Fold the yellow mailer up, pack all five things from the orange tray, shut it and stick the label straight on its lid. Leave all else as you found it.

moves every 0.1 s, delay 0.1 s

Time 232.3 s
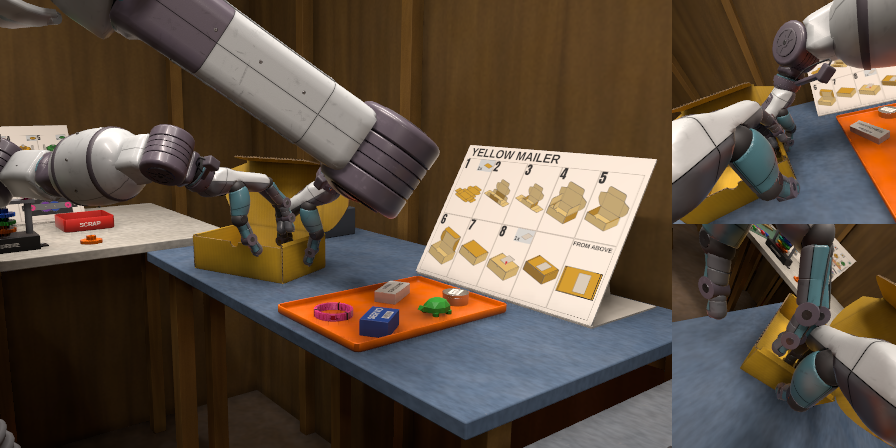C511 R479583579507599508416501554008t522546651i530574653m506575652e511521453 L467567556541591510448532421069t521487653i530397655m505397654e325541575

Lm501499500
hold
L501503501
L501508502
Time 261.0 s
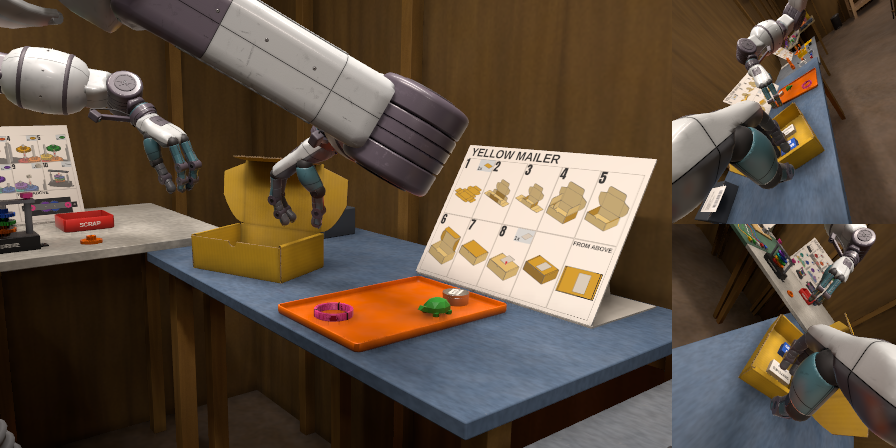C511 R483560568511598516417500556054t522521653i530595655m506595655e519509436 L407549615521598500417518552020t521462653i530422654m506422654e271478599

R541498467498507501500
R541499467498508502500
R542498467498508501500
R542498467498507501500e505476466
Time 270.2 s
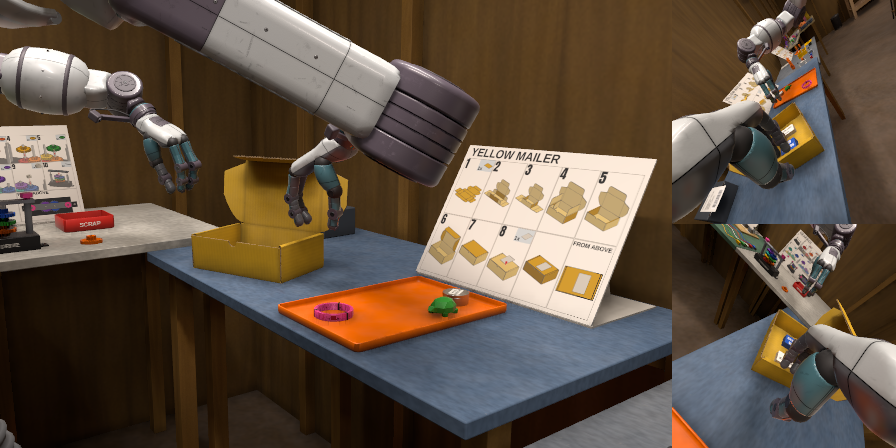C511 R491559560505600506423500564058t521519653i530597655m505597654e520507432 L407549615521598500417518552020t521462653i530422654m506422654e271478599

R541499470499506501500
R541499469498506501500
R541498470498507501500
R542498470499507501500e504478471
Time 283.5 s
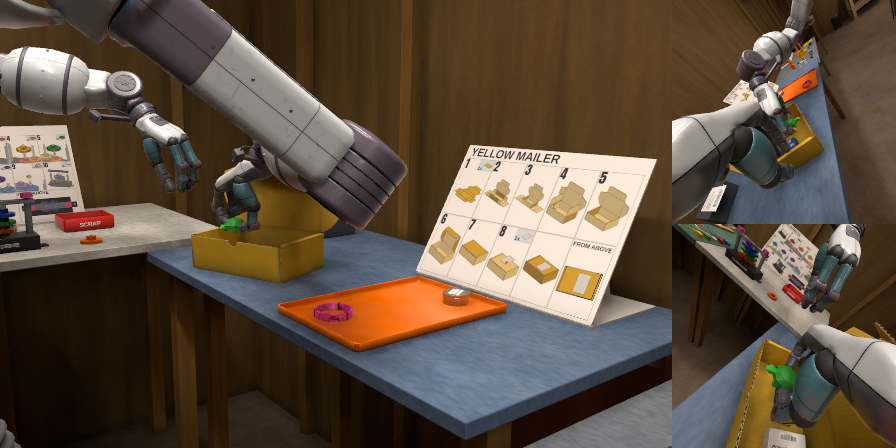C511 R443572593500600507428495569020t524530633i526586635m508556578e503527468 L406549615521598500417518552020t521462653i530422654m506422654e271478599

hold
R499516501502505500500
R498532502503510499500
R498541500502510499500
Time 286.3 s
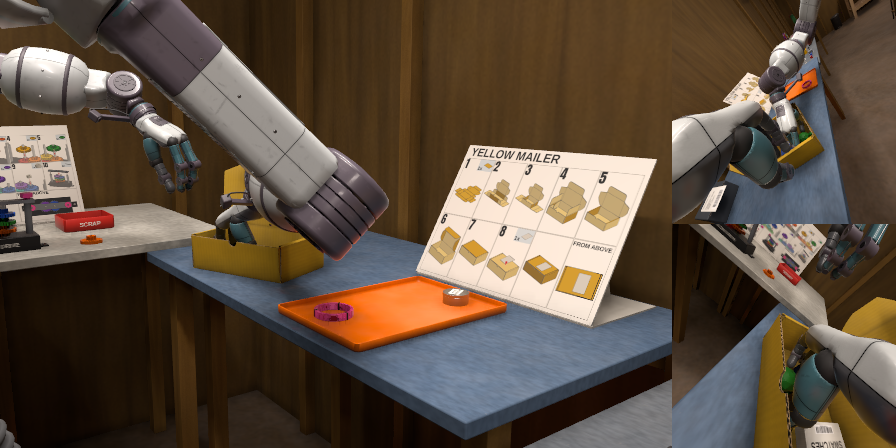C511 R443592593502599511438493578032t524522634i524593636m508554593e496536462 L406549615521598500417518552020t521462653i530422654m506422654e271478599

hold
R500502500t500499501
R500503500t500502499i500498499
Rt500506499i500495499
hold
Ri501495500
Ri501495500
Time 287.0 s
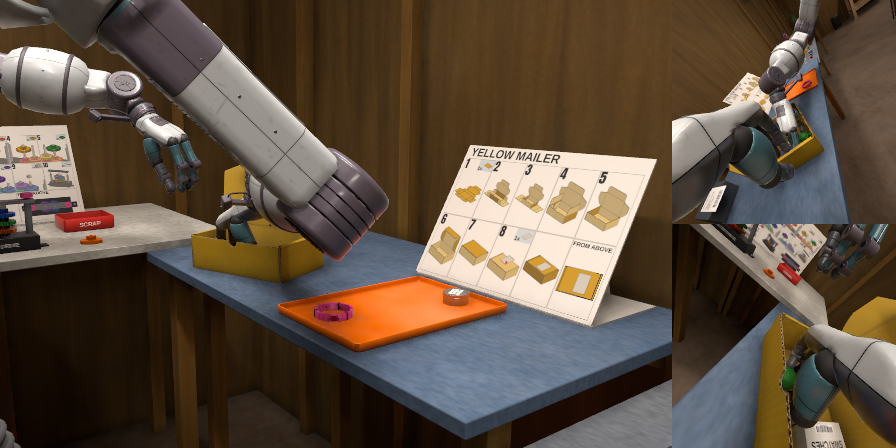C511 R443592593502599511438493578024t524527633i525588635m508554593e496536462 L406549615521598500417518552020t521462653i530422654m506422654e271478599

Rt501502500i501495500
Rt500504500i500495500
Rt501501499i500499499
Rt500503499i500498499m500500497
Rt501505498i501495498m500499496
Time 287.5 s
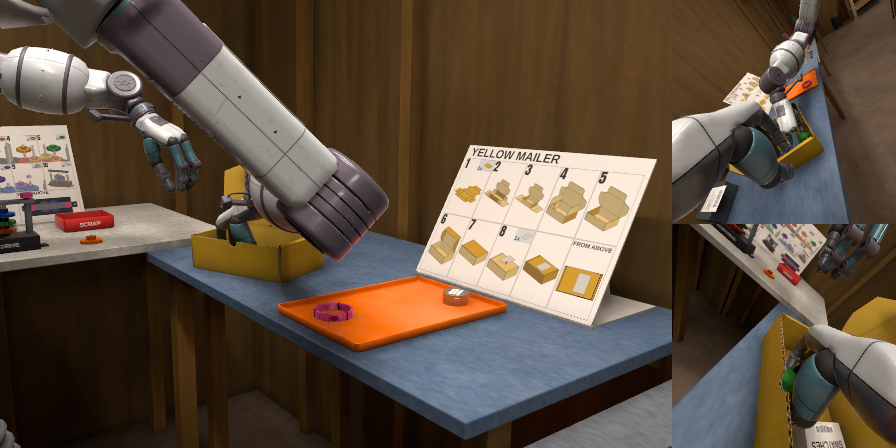C511 R443592593502599511438492578021t524528633i525585635m508554593e496536462 L406549615521598500417518552020t521462653i530422654m506422654e271478599

hold
Rt500506499i501493498m500500496
Rm500500496
Rm500500496
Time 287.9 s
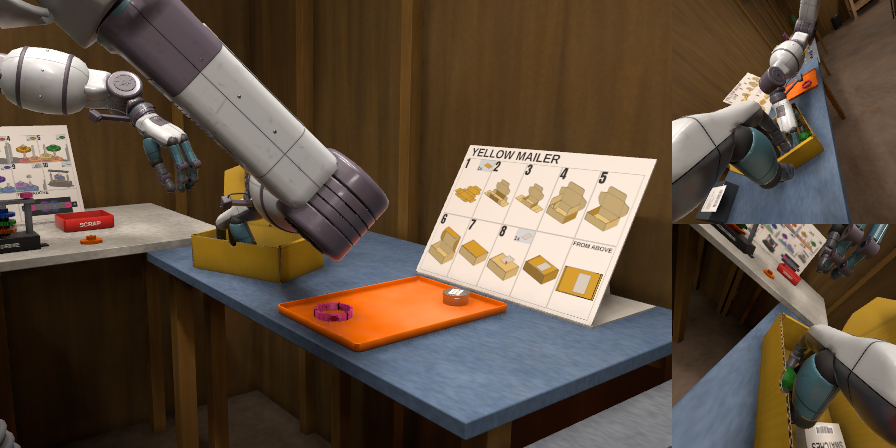C511 R442592593502599511438492578020t524530633i525585635m508554588e496536462 L406549615521598500417518552020t521462653i530422654m506422654e271478599

Rm500500496
R501501500
R501500502m500500496
R502500504
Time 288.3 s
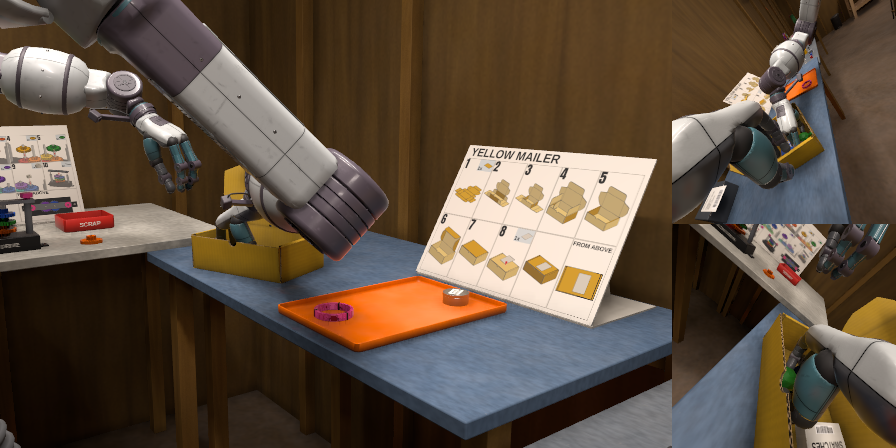C511 R443592593502599511438492578020t524530633i525585635m508555584e496536462 L406549615521598500417518552020t521462653i530422654m506422654e271478599

R502500506m500500496
R503501506t500504499i501495499m500500498
Rt500501500i500498500m500500501
Rt500499500i500501500
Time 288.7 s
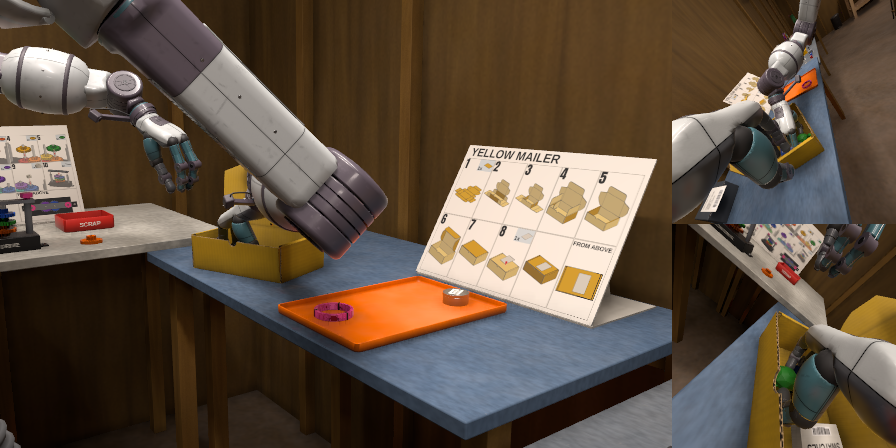C511 R444592596502599511438492578020t524530634i525585635m508554580e496536464 L406549615521598500417518552020t521462653i530422654m506422654e271478599

Rm500500502
Rt500499500
Rt500498500i500501500
Rt500496500i500503499
Rt500493502i499507500m500500503
Rt500493502m500501506
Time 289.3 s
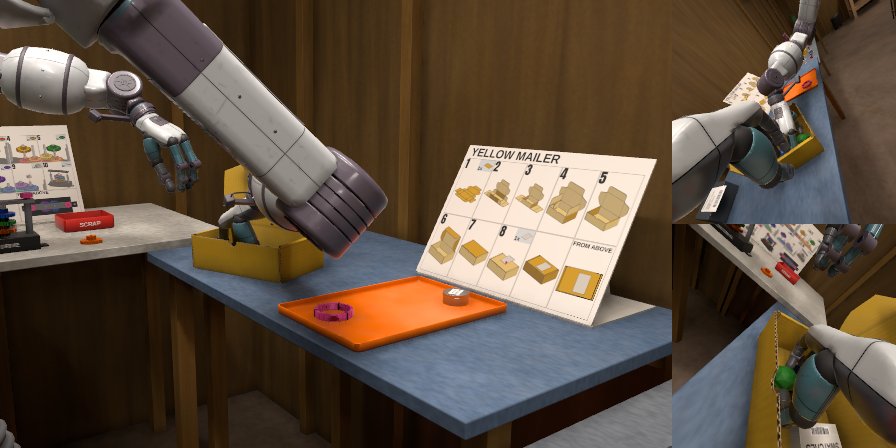C511 R444592596502599511438492578024t524527633i525588635m508554582e496536464 L406549615521598500417518552020t521462653i530422654m506422654e271478599

Rt500494502i499503501m500501508
Rm500500509
Rt500496501m500500505
hold
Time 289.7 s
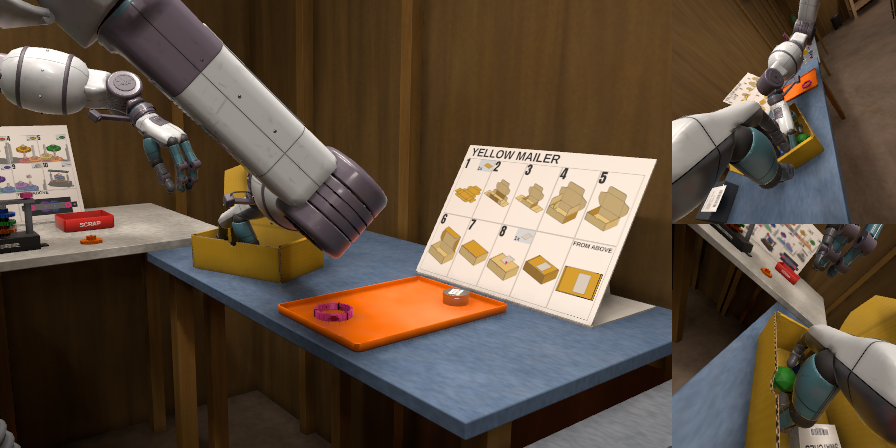C511 R443592596502599511438493578031t524522635i524593636m508555590e496536464 L406549615521598500417518552020t521462653i530422654m506422654e271478599

Rt500497502
Rt501497502
R500499500
R500488499t501498501
R499473498
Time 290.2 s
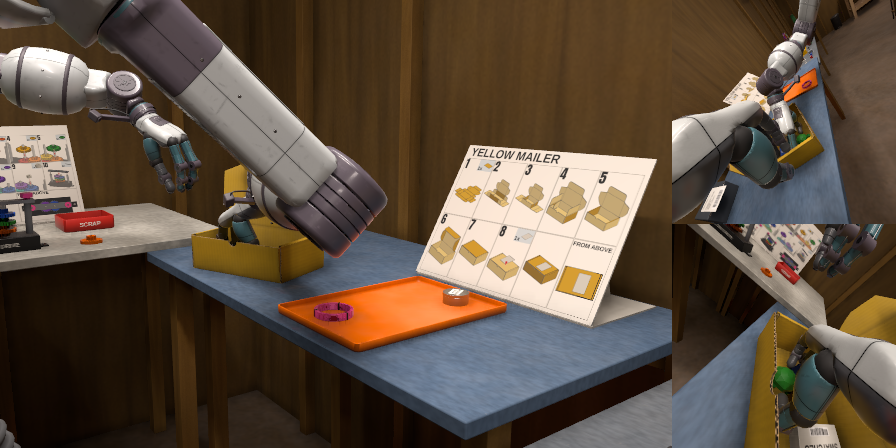C511 R443591595502599510438493578033t524520636i524593636m508555592e496535464 L406549615521598500417518552020t521462653i530422654m506422654e271478599

R498459498t500502498
R499454495t500503498
R505455491e517482497
R514461486
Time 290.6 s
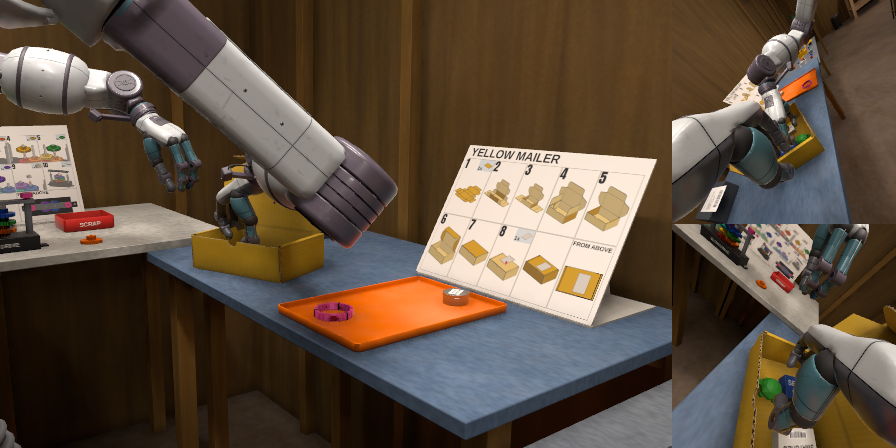C511 R443576594502599511438492578032t524522635i524593636m508555592e500532464 L406549615521598500417518552020t521462653i530422654m506422654e271478599

R526475480
R537488475
R542493473499500500500
R542494473498500500500
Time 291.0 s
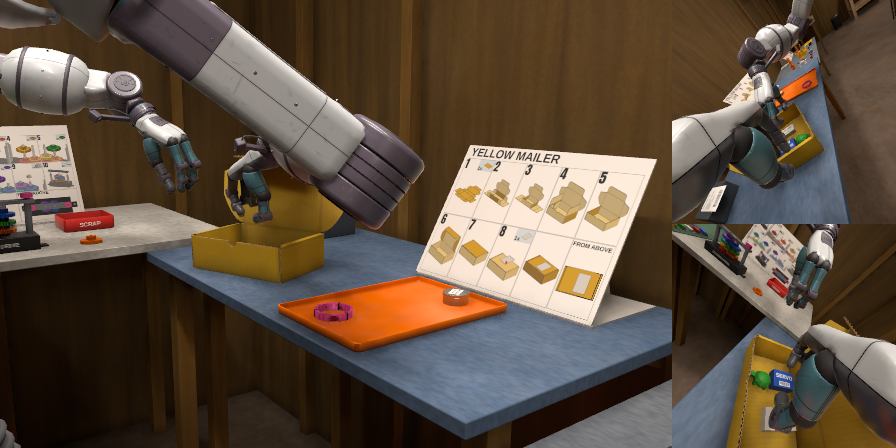C511 R453564586502599511438492578031t524523634i524593636m508555592e508524456 L406549615521598500417518552020t521462653i530422654m506422654e271478599

R542495474
R541496475
R542496475498500500500
R543496475
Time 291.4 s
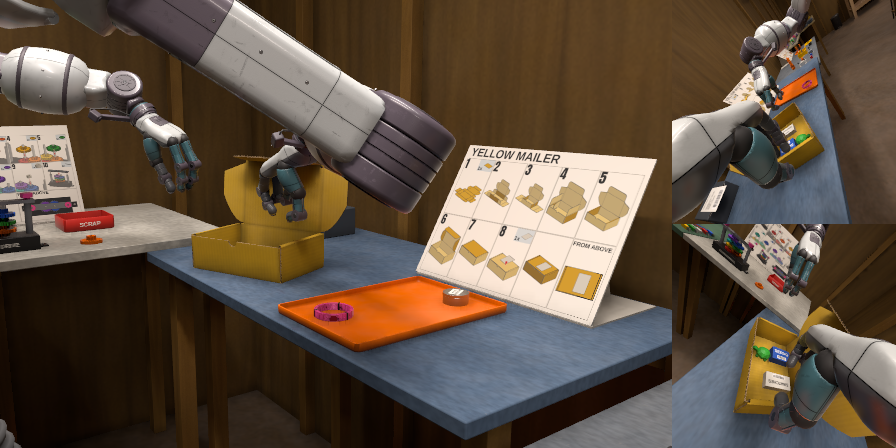C511 R471562575502599510438493578031t524523634i524593636m508555592e515516442 L406549615521598500417518552020t521462653i530422654m506422654e271478599

R544497477498500500500
R544498478
R544498478498500500500
R544498478
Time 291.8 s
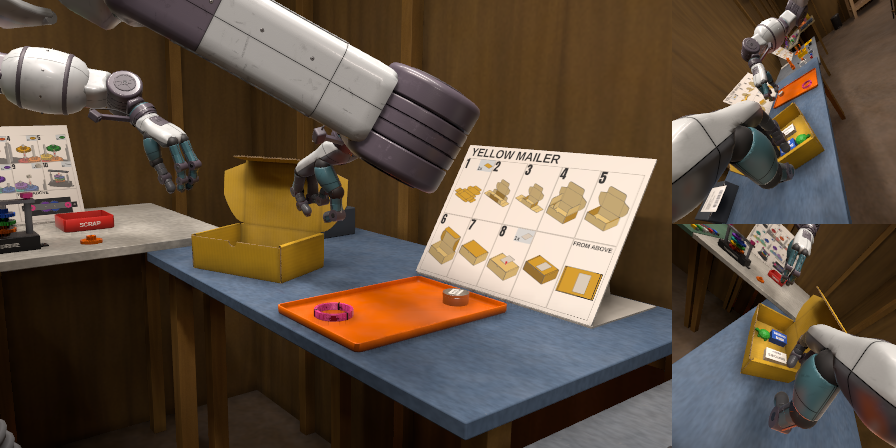C511 R493560563502600508438495578031t524523634i524593636m508555592e520507428 L406549615521598500417518552020t521462653i530422654m506422654e271478599

R544498478e507482482
R545498478498500499500
R545498479
R544497479
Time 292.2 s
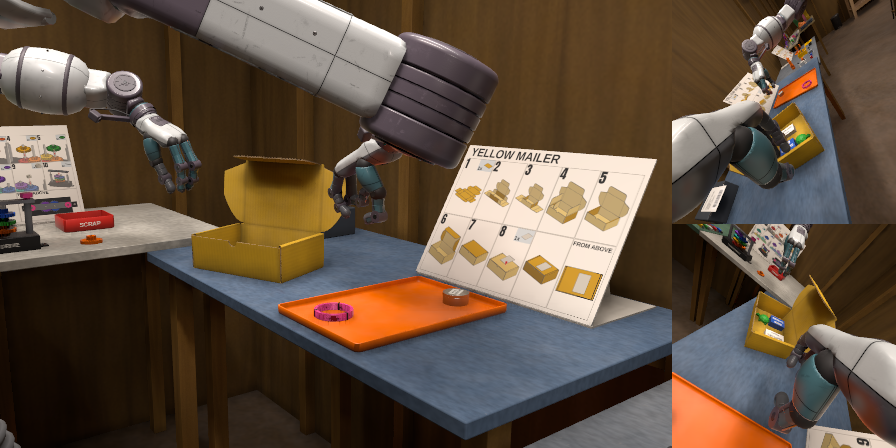C511 R512559554503600506438497578031t524523634i524593636m508555592e522500420 L406549615521598500417518552020t521462653i530422654m506422654e271478599

R544498478498500500500
R544498478
R544498479
R544498479498500499500
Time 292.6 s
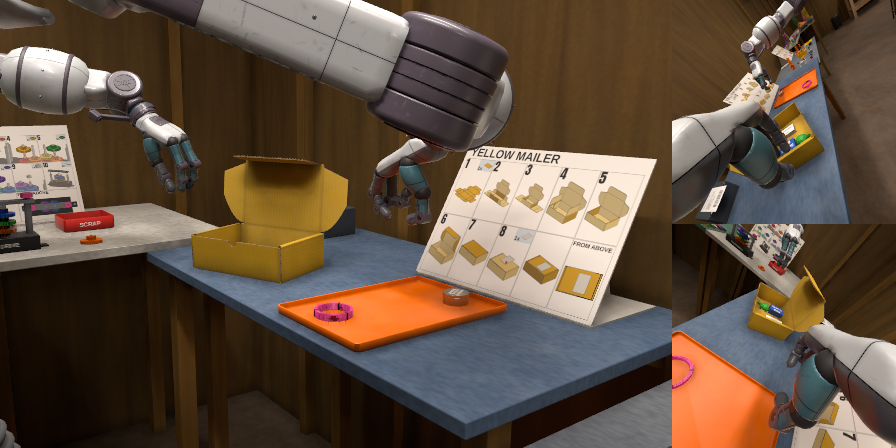C511 R531558544502600505438498578031t524523634i524593636m508555592e523496415 L406549615521598500417518552020t521462653i530422654m506422654e271478599

R544498478e503490497
R544499479498500499500e503490498
R538507482
R529515486498500500500
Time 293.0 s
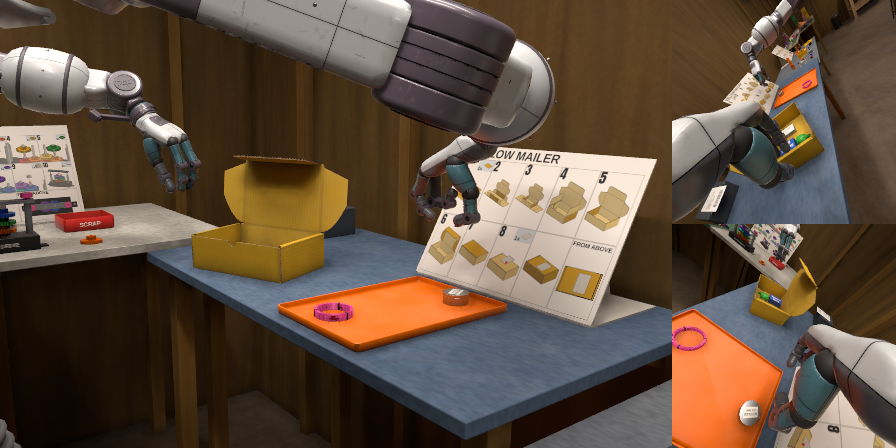C511 R548557536503600503438499578031t524523634i524593636m508555592e524493414 L407549615521598500417518552020t521462653i530422654m506422654e271478599

R516511492
hold
hold
R499500500500500499500
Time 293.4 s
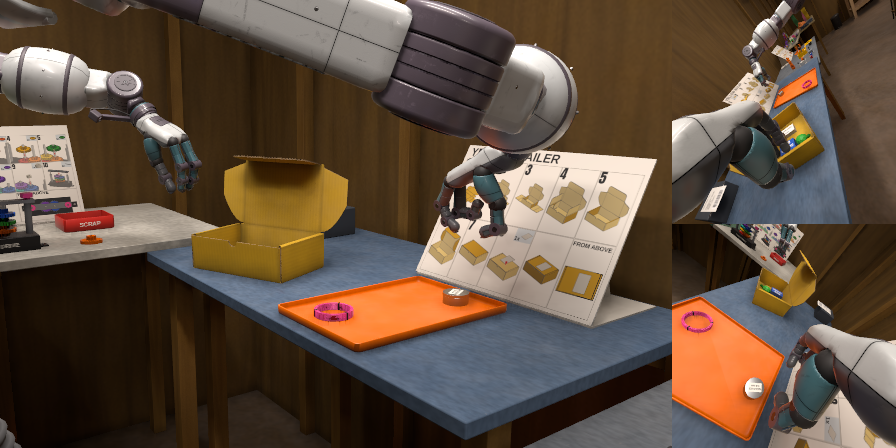C511 R556561532502600502438500578031t524523634i524593636m508555592e524494415 L407549615521598500417518552020t521462653i530422654m506422654e271478599

hold
hold
Rt500498504i500504506m500500505
Rt500489514i500516515m499504525
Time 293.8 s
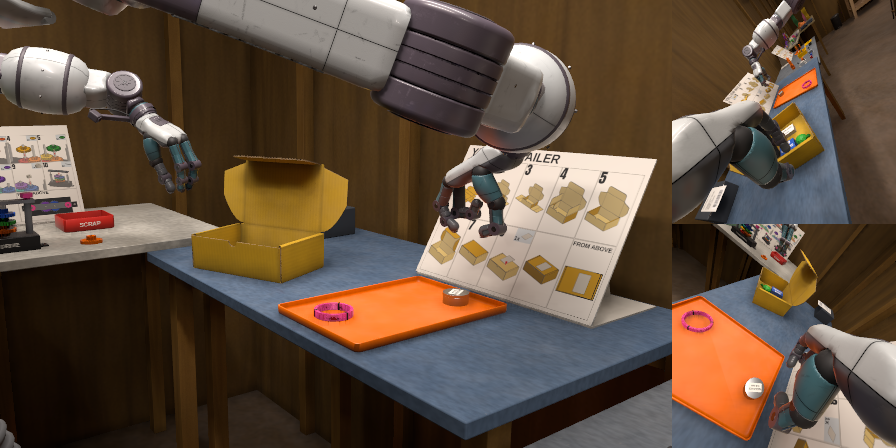C511 R556561532503600502438501578031t524523634i524593636m508555592e523494415 L406549615521598500417518552020t521462653i530422654m506422654e271478599

Rt500476518i502528517m498530551
Rt498469513i504527511m497558553
Rt499476505i506520503m499569535
Rt498487500m500549512
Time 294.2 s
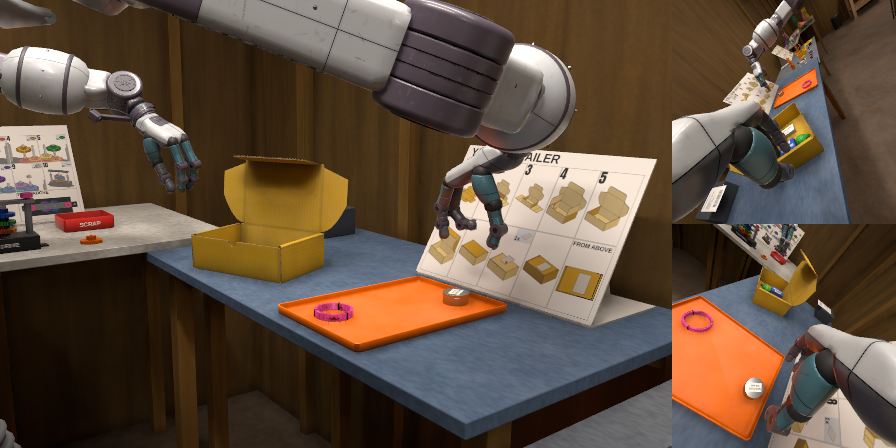C511 R556561532503600502438501578079t524501652i526621654m506580642e523494415 L406549615521598500417518552020t521462653i530422654m506422654e271478599

Rt498495499m500524501
Rt498497499m500508500
hold
Rt500499500
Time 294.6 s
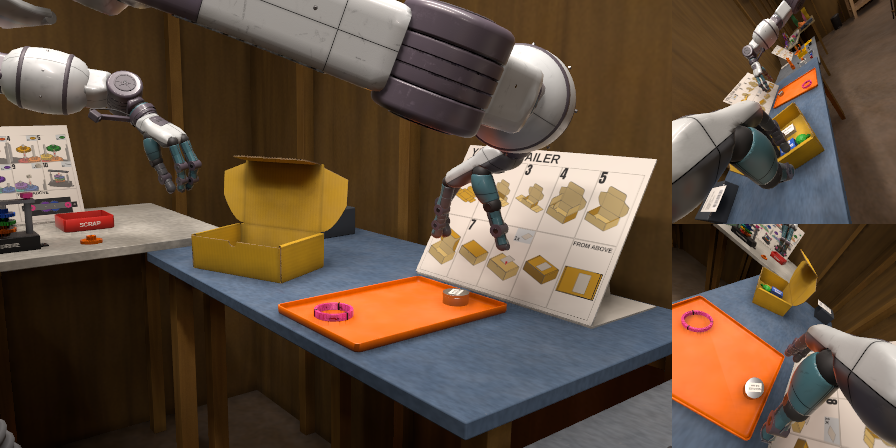C511 R556561532503600502438501578119t522487652i530630653m506629654e523494415 L406549615521598500417518552020t521462653i530422654m506422654e271478599

hold
Rt500504501i500497501
R498505499t500509502i500493501m500496500
R495513497t500512501i500490501m500492500
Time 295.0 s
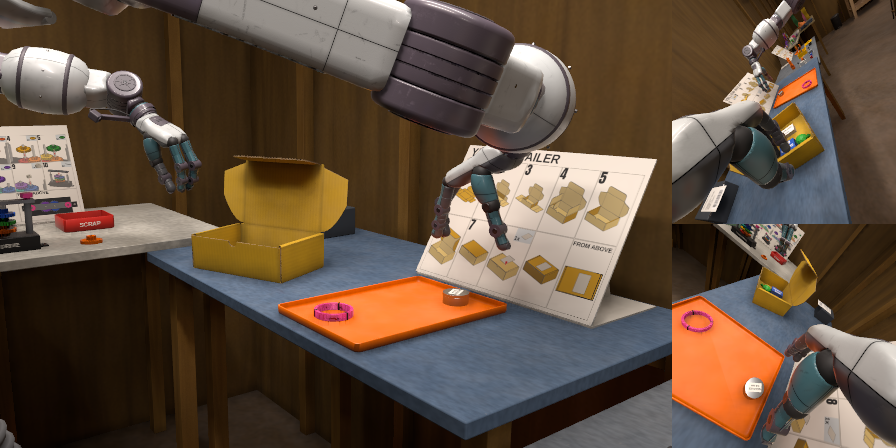C511 R555562532503600502438501578119t521489652i530627654m506630655e523494415 L406549615521598500417518552020t521462653i530422654m506422654e271478599

R493518496t500513501i500490500m500490500
R492519496i500490500m500489500
R492519495i500490500m500489500
R493519495i500489500m500489500
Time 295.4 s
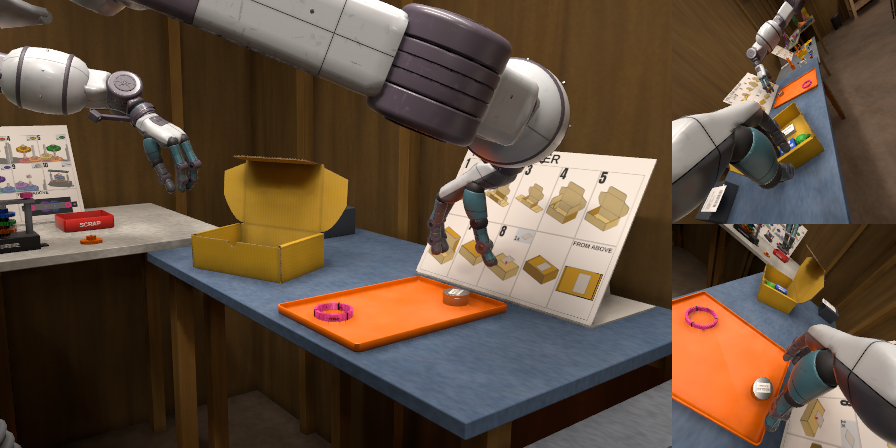C511 R553569531503600502438501578094t521503656i530615655m506618655e522496414 L406549615521598500417518552020t521462653i530422654m506422654e271478599

R494519496t500500498i500489500m500489500
R495519498t500504499i500496500m500489500
R496521498t500508500i500496500m500495500
R498521499t500510500i500497500m500495500
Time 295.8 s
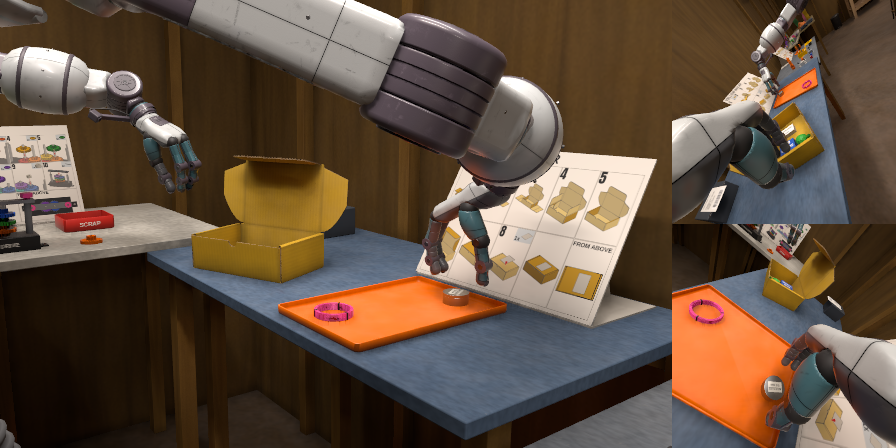C511 R550577529503600502438501578079t522505654i530604655m506605655e521499412 L406549615521598500417518552020t521462653i530422654m506422654e271478599

R500519500t499500500i500498500m500499500e498506504
R500517501t500503500i500495500m500496500e499505504
R500513500t500500499i500499500m500498500
R499510499t500503500
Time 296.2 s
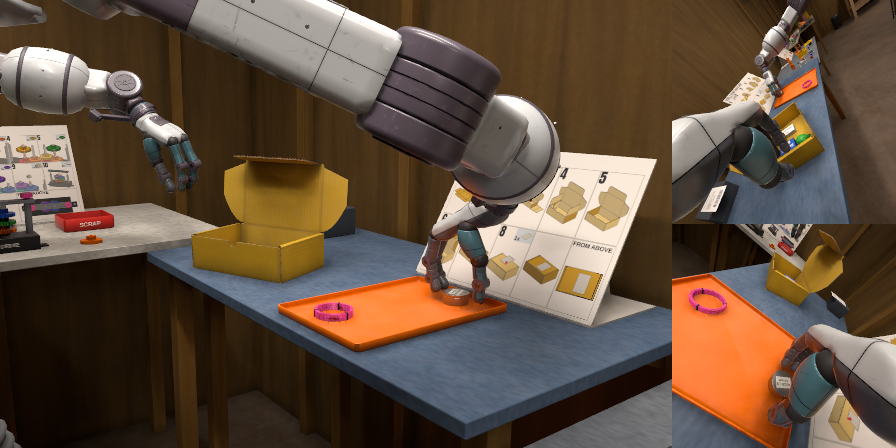C511 R550586529503600502438501578069t521511653i530600655m506601655e520503414 L406550615521598500417518552020t521462653i530422654m506422654e271478599

R500504500t500504500
R500502500t500504500i500498500m500498500
Rt500509499i500494499m500497499
Rt500500499i501500500m500499500
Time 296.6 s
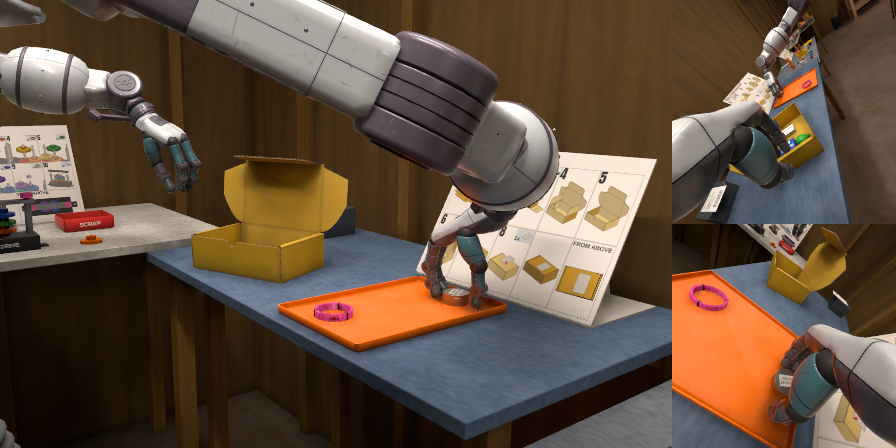C511 R550587529503600502438500578065t521515653i530600655m506600655e520503414 L406549615521598500417518552020t521462653i530422654m506422654e271478599

Rt500501500i500497500m500497500
Rt500503500i500496500m500496500
Rm500495500
Rt500505500i500495500m500495500
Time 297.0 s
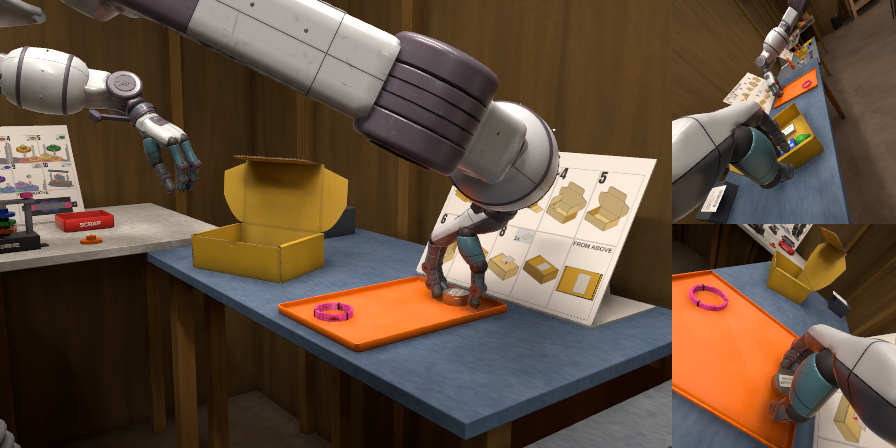C511 R550587529503600502438500578057t521518653i530596654m506596654e520503414 L406549615521598500417518552020t521462653i530422654m506422654e271478599

Rt500504500i500496500m500495500
Rt500504500i500496500m500495500
Ri500496500m500495500
Rt500503500i500496500m500495500
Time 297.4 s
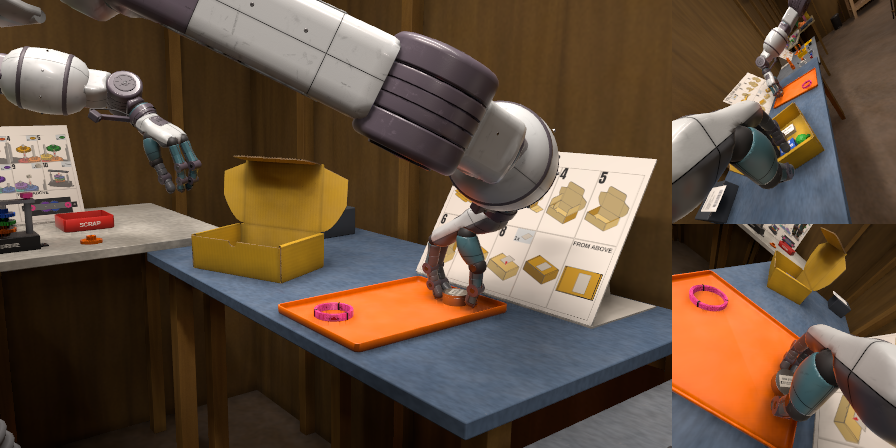C511 R550587529503600502438500578047t522523653i530592654m506590654e520503414 L406549615521598500417518552020t521462653i530422654m506422654e271478599

Rt500503500i500496500m500495500
Rt500503500i500496500m500495500
Rt500499500i500496500m499500500
Ri500496500m500501500
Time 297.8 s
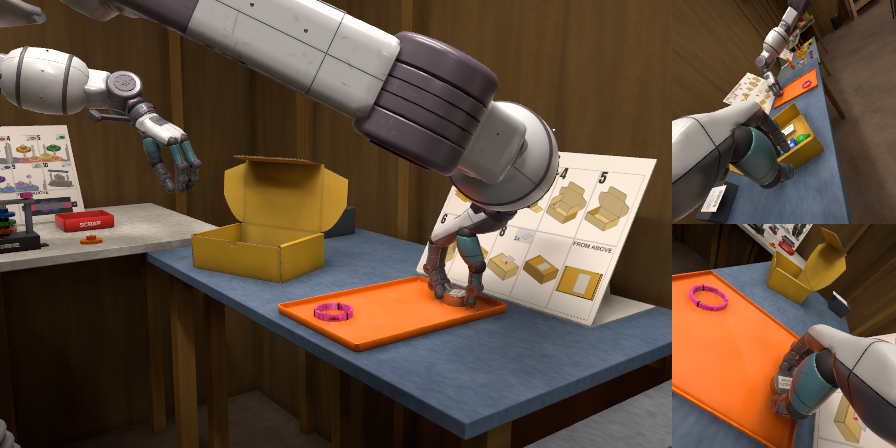C511 R550587529503600502438500578042t522525653i530588654m506586655e520503414 L406549615521598500417518552020t521462653i530422654m506422654e271478599

Ri500495500
hold
Rt500502500i500499500m500499500
Rt500508499i500497499m500497499
Rt501513498i500494498m500495498
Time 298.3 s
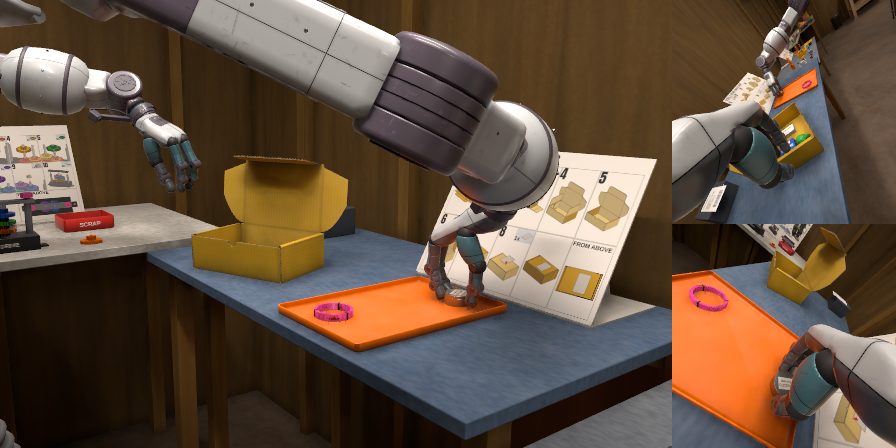C511 R550587529503600502438500578042t522524653i530586655m506586655e520503414 L406549615521598500417518552020t521462653i530422654m506422654e271478599

R500488500t501515498i500492498m500495498
R500467500t501513498i500491498
R500451500t501513498i500491498m500495499
R498448500500499500500
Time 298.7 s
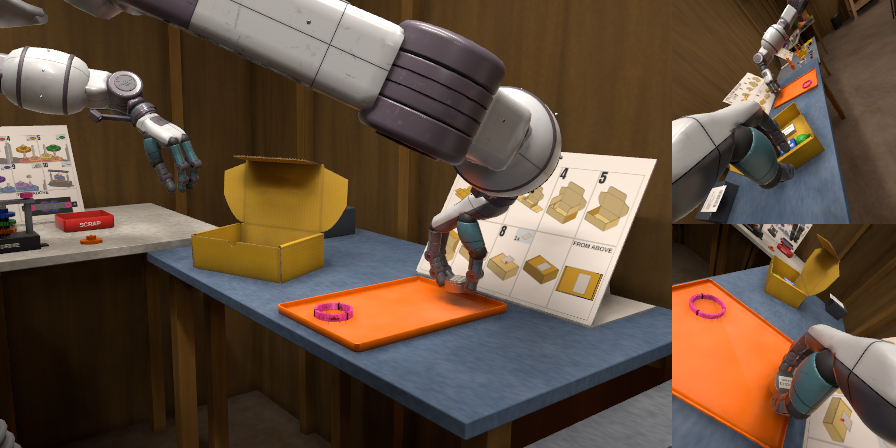C511 R550575529504600502438501578039t522527653i530586654m506585654e521498411 L407549615521598500417518552020t521462653i530422654m506422654e271478599

R488456506500498500500e506482496
R474467513500496501500e505488502
R464481519499495501500
R458492522500495501500
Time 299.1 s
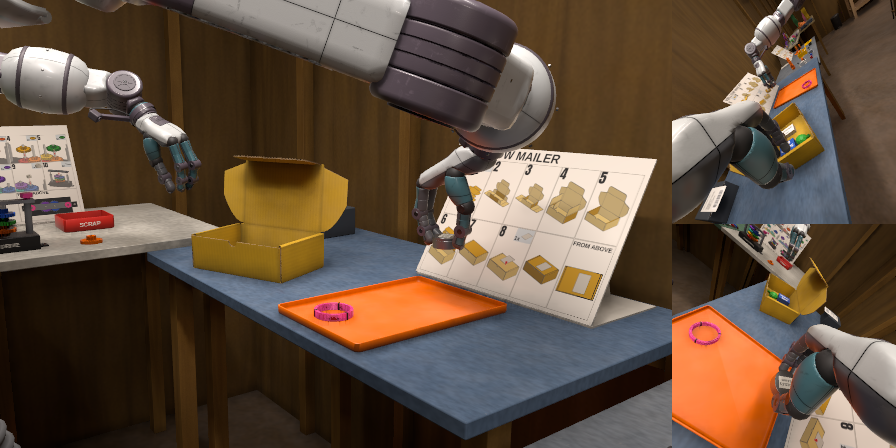C511 R542561532504600502434501576039t522527653i530586654m506585654e523493410 L406549615521598500417518552020t521462653i530422654m506422654e271478599

R455498523500495500500
R454499522500495500500
R454499522500495501500
R454500522500495501500
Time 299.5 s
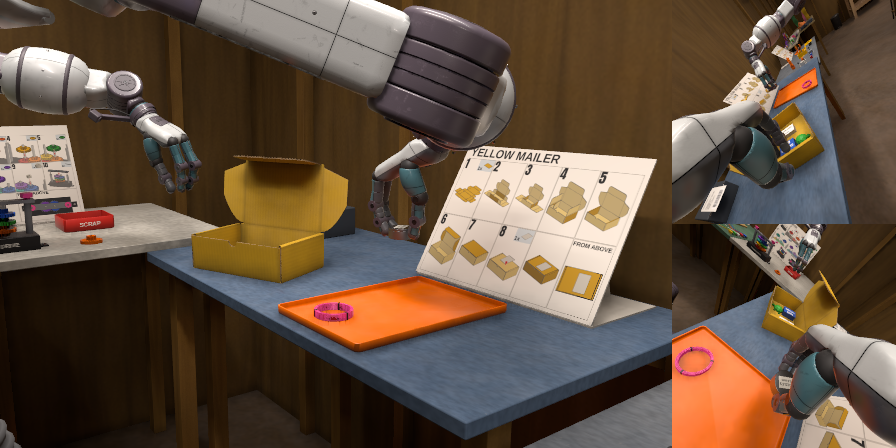C511 R523559542504600502429501571038t522527653i530586654m506585654e523497415 L406549615521598500417518552020t521462653i530422654m506422654e271478599

R454500522500495500500e498511519
R454499523501495500500e498510521
R455498523501495501500e497512523
R454500522500495501500
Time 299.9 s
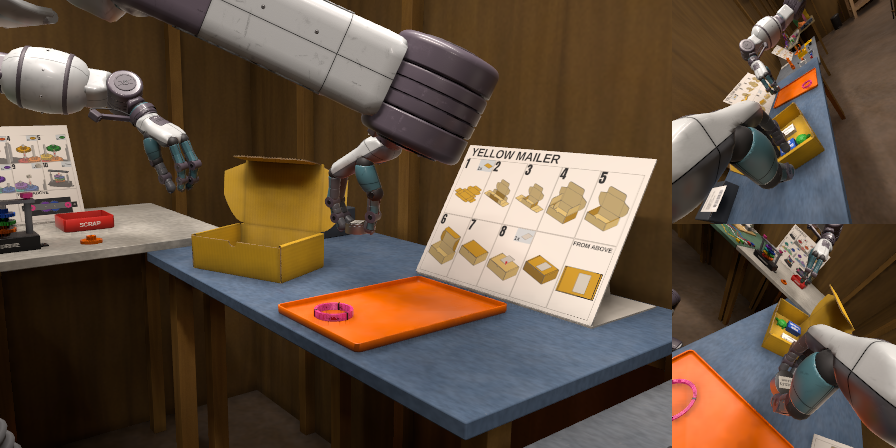C511 R501559553503600502423501564038t522527653i530586654m506585654e521503427 L406549615521598500417518552020t521462653i530422654m506422654e271478599

R455499522500495500500
R455500522500495500500
R455501523500495501500
R455501524501495501500
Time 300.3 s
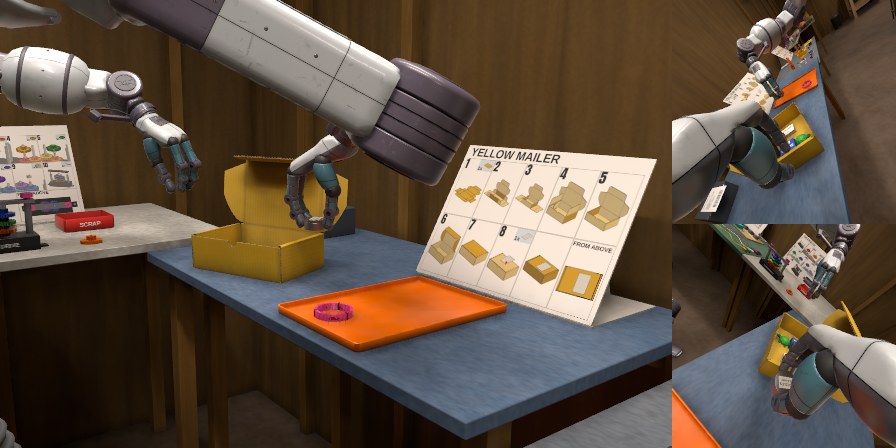C511 R483559561503600502419501559038t522527653i530586654m506585654e519508436 L407549615521598500417518552020t521462653i530422654m506422654e271478599

R457503526501495500500
R459506528500496500500
R462511528500497500500e488513536
R465515526
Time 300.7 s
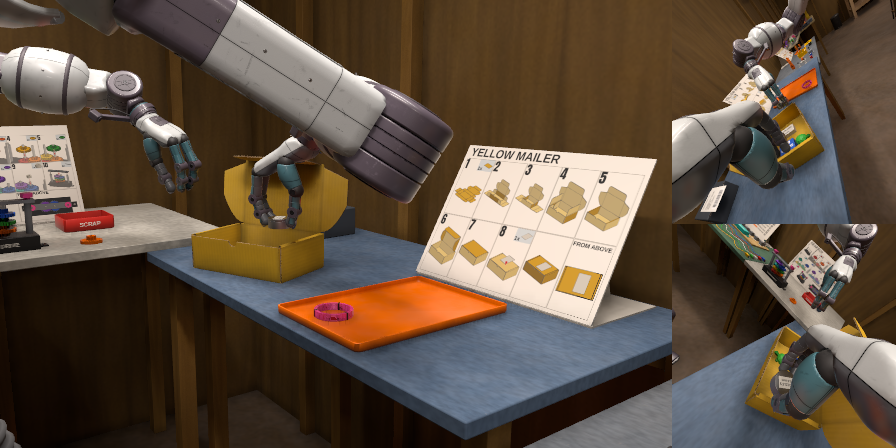C511 R465561573502600502416501554038t522527653i530586654m506585654e515515451 L406549615521598500417517552020t521462653i530422654m506422654e271478599

R475513517
R489505507
R499500501
hold
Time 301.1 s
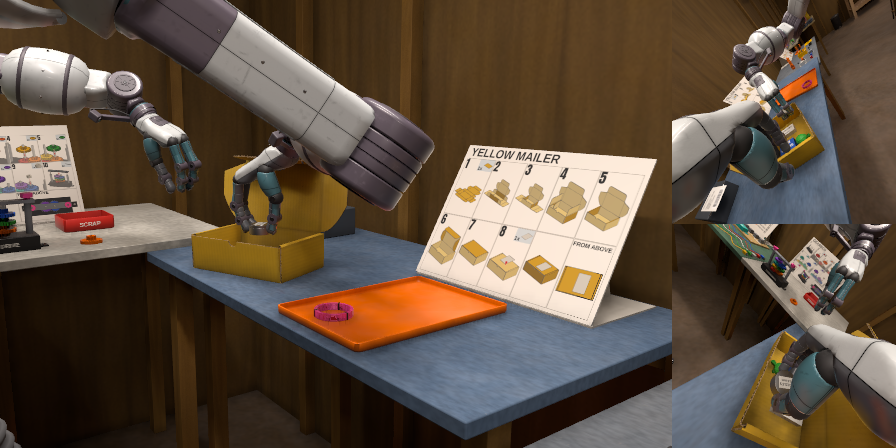C511 R457565579503600502415501553038t522527653i530586654m506585654e510519460 L406549615521598500417518552020t521462653i530422654m506422654e271478599

hold
R500510501
R499526501
R498537501
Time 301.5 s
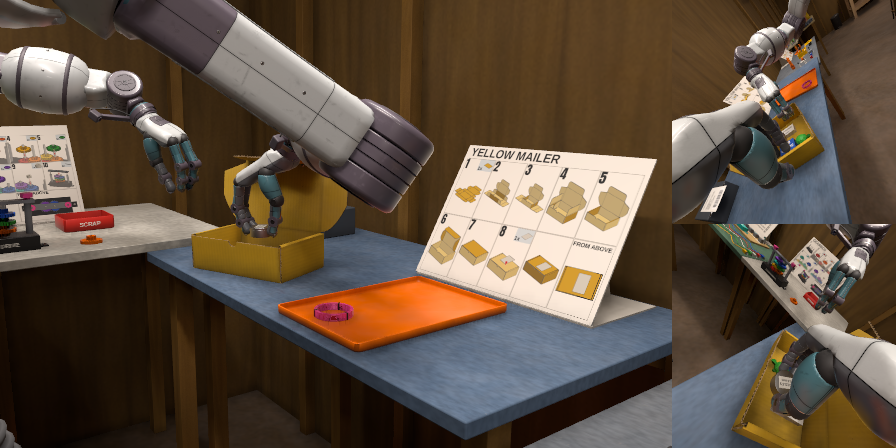C511 R456570579502600503415501553038t522527653i530586654m506585654e509521460 L406549615521598500417518552020t521462653i530422654m506422654e271478599

R498539501
R499531501
R499522500
R499512500
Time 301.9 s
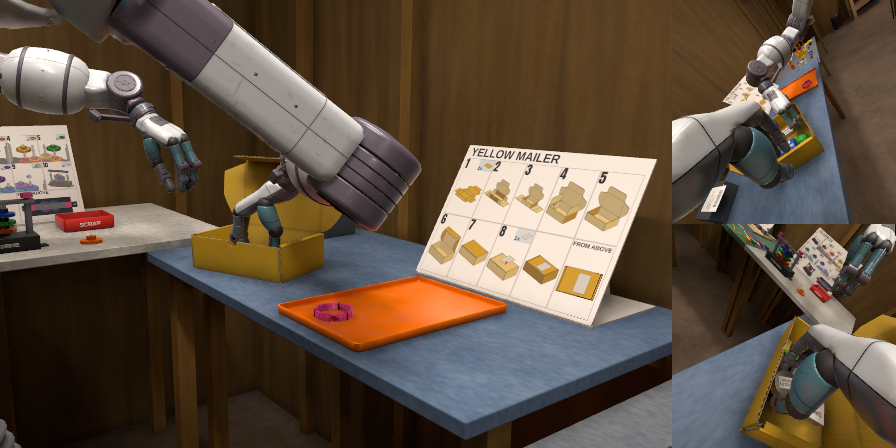C511 R456583580502600502415501553038t522527653i530586654m506585654e506526459 L407549615521598500417518552020t521462653i530422654m506422654e271478599

R499508500
R500505500
hold
hold
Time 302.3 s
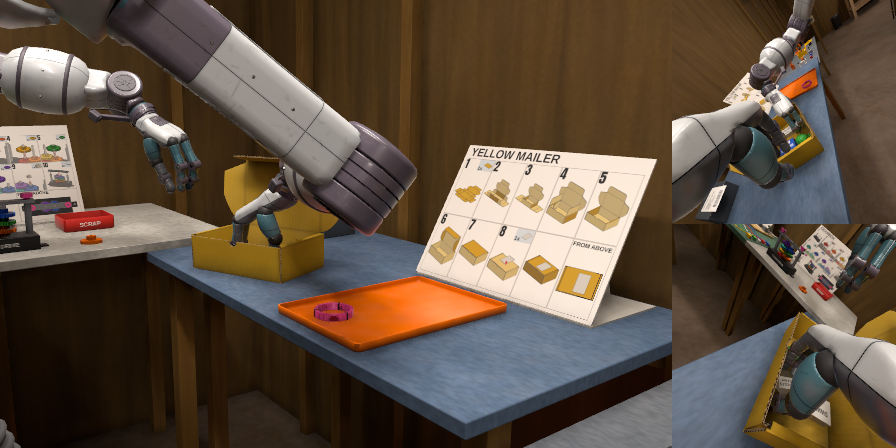C511 R456586580503600503415501553038t522527653i530586654m506585654e505527459 L406549615521598500417518552020t521462653i530422654m506422654e271478599

R500500501
R502500503
R504500506t500510498i500493499m500497499
Rt500503500i500498500m500499500
Rt500499500i500501500m500501500
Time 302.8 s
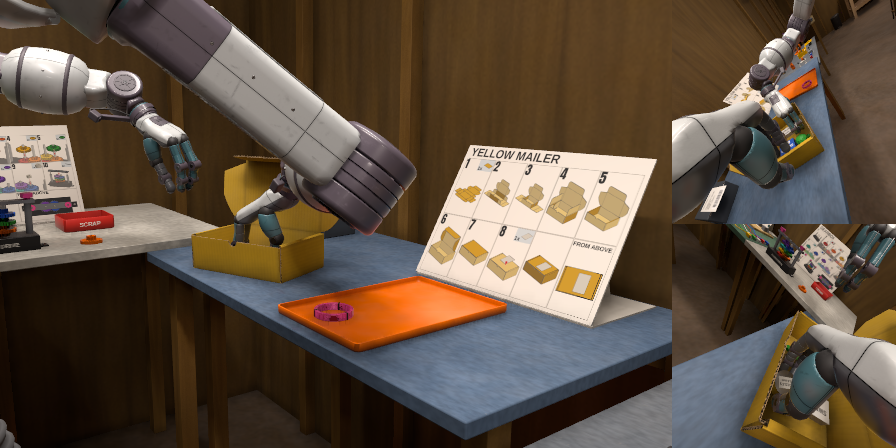C511 R457587581503600503415501553039t522526653i530586654m506585654e505527460 L406549615521598500417518552020t521462653i530422654m506422654e271478599

hold
Rt500499500i500501500m500501500
Ri500501500m500501500
Rt500497500i500503500m500503500
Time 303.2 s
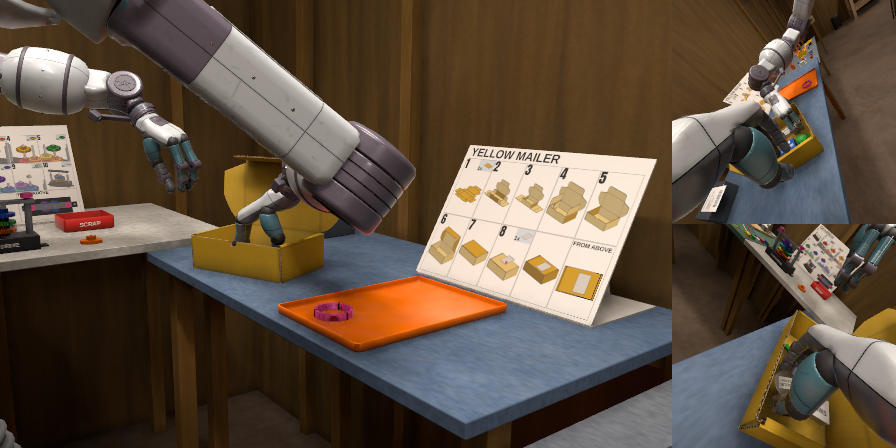C511 R457587581503600503415501553042t522524653i530587654m506586654e505527460 L406549615521598500417518552020t521462653i530422654m506422654e271478599

Rt500494500i500507500m500508500
Rm500508500
Rt500498500
Rt500501500i500502500
